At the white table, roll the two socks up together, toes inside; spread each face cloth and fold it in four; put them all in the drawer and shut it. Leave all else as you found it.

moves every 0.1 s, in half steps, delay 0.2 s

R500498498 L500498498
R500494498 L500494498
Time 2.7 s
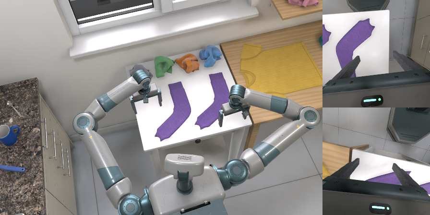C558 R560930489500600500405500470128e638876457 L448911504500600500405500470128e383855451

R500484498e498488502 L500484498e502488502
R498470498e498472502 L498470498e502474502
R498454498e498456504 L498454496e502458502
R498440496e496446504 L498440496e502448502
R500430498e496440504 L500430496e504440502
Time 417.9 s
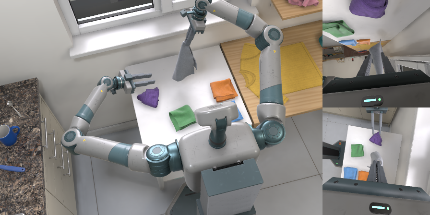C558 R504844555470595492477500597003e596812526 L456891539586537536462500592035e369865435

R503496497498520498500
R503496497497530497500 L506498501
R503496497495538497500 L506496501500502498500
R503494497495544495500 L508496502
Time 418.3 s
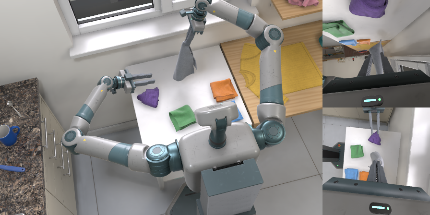C558 R504843555470595494485501599003e596811526 L457891539586537535462500593032e370865435

R505494495495546495500 L508496502
R503494495495546495500 L510496502502502498500
R505496495495546495500 L510496502
R505494497495546495500 L510498502
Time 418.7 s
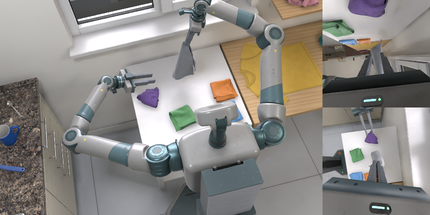C558 R504843554472596498509504600003e597809525 L457891540587536534463500593032e370866436

R505496497495546495500 L509496504500502498500
R503496495497544495500e492476490 L509496504
R503494495497544495500 L509496504e505500513
R505494495497546495500 L510498502e504498511
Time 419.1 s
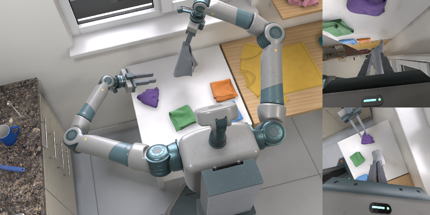C558 R504843554475597502534507594003e596806524 L458891540587535533464500593032e371866437

R505494495495546495500 L510496502502502498500e504500509
R507496495495546495500 L510498502
R505496495495546495500 L509498504
R507496497495546495500 L512498503500502498500
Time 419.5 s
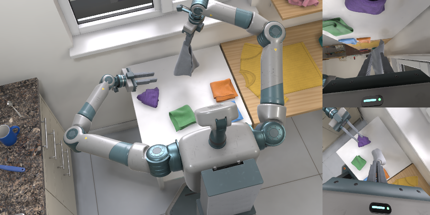C558 R504842553479598506557507582003e596801522 L460891541588535533465500594032e371866439

R505494495495546495500 L512498503
R507494495495546495500 L512496503
R505496495495546495500 L512496503
R505496495495546495500 L512496503500502498500
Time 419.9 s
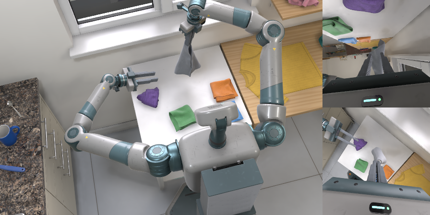C558 R505842553484598508576507564003e594798521 L461891542589533532466500594032e372867440

R505494495495546495500 L512496503
R507494495495546495500 L512496503
R507494495495544497500 L512498503500502498500
R505496495494544499500 L514498503
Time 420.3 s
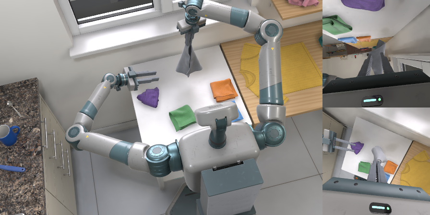C558 R505841553489599508591506542003e591795520 L462890543589533531467500594032e373867441

R505496495496546501500 L514498503502502498500
R505496495496546501500 L513496505502502498500
R505494495496546501500 L513496505
R505496495494546501500 L514496503500502498500
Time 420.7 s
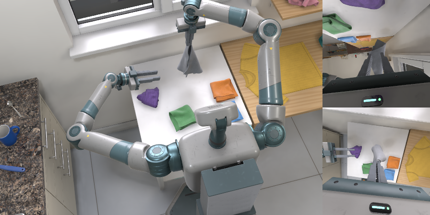C558 R506841552492599508598507517003e589793519 L464890543590532531468500595032e373868443

R505496495494546501500 L514496503500502498500
R505496495494546501500 L516496504500502498500
R505494495494546501500 L516496504500502498500
R505494495494546501500 L518496504500502498500
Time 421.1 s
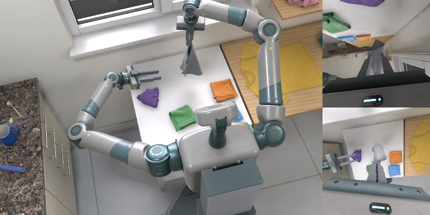C558 R506840552493600506599507491003e589792518 L466890544590530530469500595032e374869444

R503494495494546501500 L516496504500502498500
R503496497494546501500 L515496505500502498500
R503496497494546501500 L515496505500502498500
R505496495494546501500 L518496504502502498500
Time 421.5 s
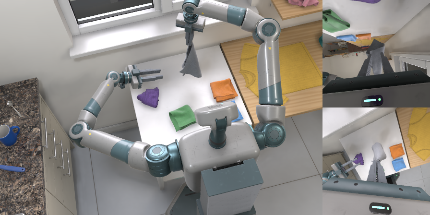C558 R506840551495600504594507466003e588790517 L468890545591529529470500595032e375870446

R505496495495546503500 L518496504502502498500
R507494495495546503500e495490495 L518496504
R505494495493546503500 L518496504500502498500
R507494497494546501500 L518496504500502498500
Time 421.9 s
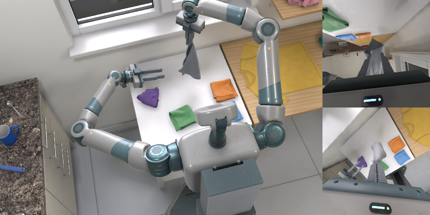C558 R507840551495600502582506443003e587789516 L471890546592528528471500596032e377871448

R505496497494546501500 L520496504500502498500
R505496497494546501500 L519496506500502498500
R505496495494544501500 L520496504500502498500
R505496495496540501500 L518496504500502498500
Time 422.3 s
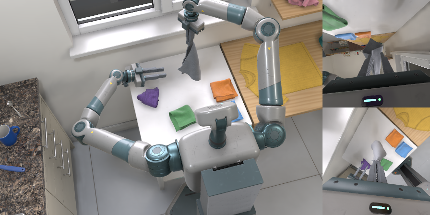C558 R507839551494600500564504423003e587787515 L473889547592527527472500596032e378871450

R505496497496532501500 L514496503
R505496497498524502500 L510498502
R502496498498516500500 L508498502
hold
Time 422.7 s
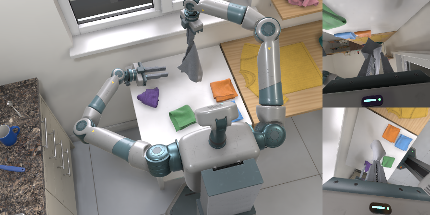C558 R507839550494600499546502411003e587785514 L475889548593526526473500596032e379872452

R503498497
R503498497500502500500
hold
hold
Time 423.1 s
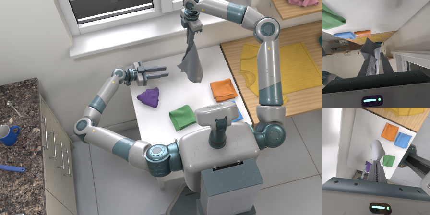C558 R507838550494600498541501409003e587785513 L476889549593526526473500596032e380872453

hold
hold
hold
hold
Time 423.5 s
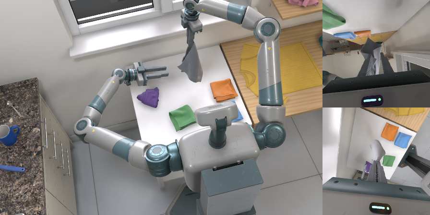C558 R507838550494600498541501409003e587785513 L476889549593526526473500596032e380872453

hold
hold
hold
hold
hold
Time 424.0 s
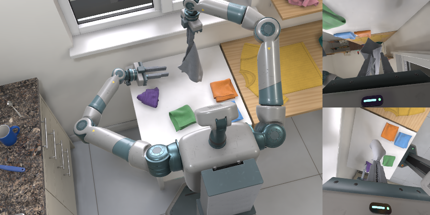C558 R507838550494600498541501409003e587785513 L476889549593526526473500596032e380872453

hold
hold
hold
hold
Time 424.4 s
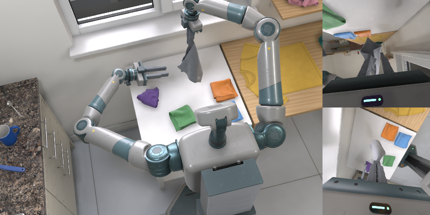C558 R507838550494600498541501409003e587785513 L476889549593526526473500596032e380872453

hold
hold
hold
hold
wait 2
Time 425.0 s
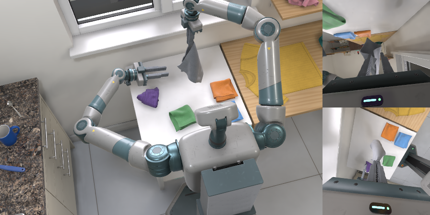C558 R507838550494600498541501409003e587785513 L476889549593526526473500596032e380872453

hold
hold
hold
hold
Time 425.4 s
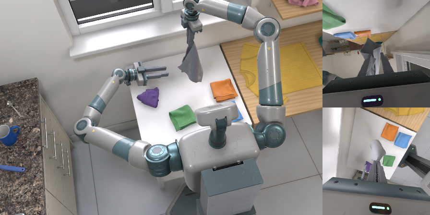C558 R507838550494600498541501409003e587785513 L476889549593526526473500596032e380872453

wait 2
L507498497500502500496
L513500497
L524502495
L534506493
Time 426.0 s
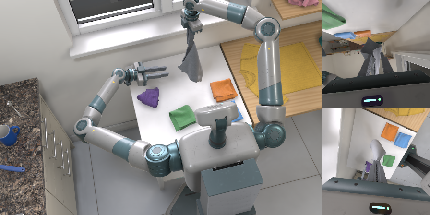C558 R507838550494600498541501409003e587785513 L476889549593526526473500596031e380872453

L547508492
L559510495
L566512499
L569512505
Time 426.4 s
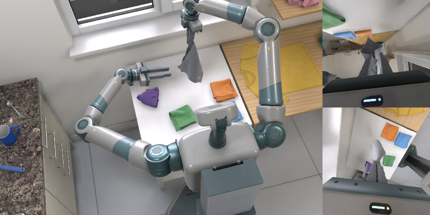C558 R507838550494600498541501409003e587785513 L480890548593526525474500597028e381873454

L570512510
L567512513
L559510511
L549506511
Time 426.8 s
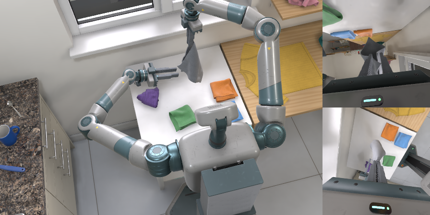C558 R507838550494600498541501409003e587785513 L491892549593526525474500597028e384874459

L537504508
L525502506
hold
hold
